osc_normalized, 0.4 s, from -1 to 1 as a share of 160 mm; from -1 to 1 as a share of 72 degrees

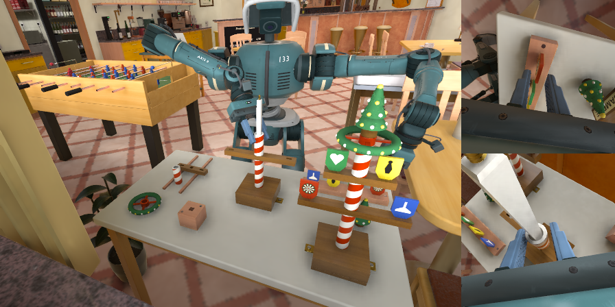R 477 1 222, 56 43 -71, 62 -79 1, 36. L 442 376 89, -4 -20 -98, 98 -21 0, 23. Base. Camera 1142 64 550, -85 -19 -49, -19 98 -5

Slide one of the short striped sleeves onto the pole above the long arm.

[0.002, 0.004, 0.001, 0.001, -0.004, 0.061, 0.35, 0.000, 0.000, 0.000, 0.000, 0.000, 0.000, 0.58, 0.000, 0.000, 0.000]
